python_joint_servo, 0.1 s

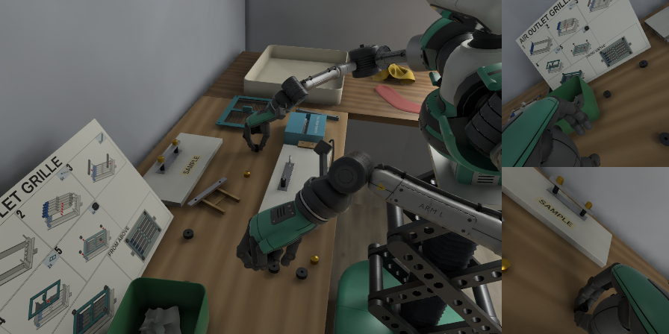R joints 70 39 -76 102 35 -74 66, 564 -101 25, 0 -1 -100, 100 -2 0, 6, tips 15 36 124, 24 56 126, 7 58 125, -10 41 60, -22 40 54. L joints 118 111 -104 128 66 -67 37, 406 446 151, 0 0 -100, -96 -27 1, 34, tips 15 -22 124, 23 -72 125, 6 -71 126, -10 -40 66, -22 -39 60. Torso joints 223. Camera 334 862 638, 21 -79 -57, -97 -25 0
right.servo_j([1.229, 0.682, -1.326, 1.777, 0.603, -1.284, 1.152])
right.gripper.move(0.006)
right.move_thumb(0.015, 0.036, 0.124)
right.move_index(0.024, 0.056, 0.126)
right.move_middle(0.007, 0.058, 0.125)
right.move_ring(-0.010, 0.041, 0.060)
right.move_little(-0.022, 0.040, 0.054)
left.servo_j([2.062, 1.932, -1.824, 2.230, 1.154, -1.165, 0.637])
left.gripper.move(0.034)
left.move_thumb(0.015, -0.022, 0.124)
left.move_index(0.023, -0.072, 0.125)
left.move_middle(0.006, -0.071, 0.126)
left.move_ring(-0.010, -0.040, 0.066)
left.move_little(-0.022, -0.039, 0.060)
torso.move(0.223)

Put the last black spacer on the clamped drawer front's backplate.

right.servo_j([1.270, 0.688, -1.333, 1.835, 0.631, -1.340, 1.178])
right.gripper.move(0.000)
right.move_thumb(0.016, 0.042, 0.122)
right.move_index(0.023, 0.053, 0.124)
right.move_middle(0.006, 0.055, 0.124)
right.move_little(-0.021, 0.040, 0.054)
left.servo_j([2.062, 1.933, -1.824, 2.230, 1.154, -1.164, 0.637])
left.move_thumb(0.015, -0.023, 0.124)
left.move_index(0.024, -0.071, 0.125)
left.move_middle(0.006, -0.071, 0.125)
left.move_little(-0.022, -0.039, 0.059)
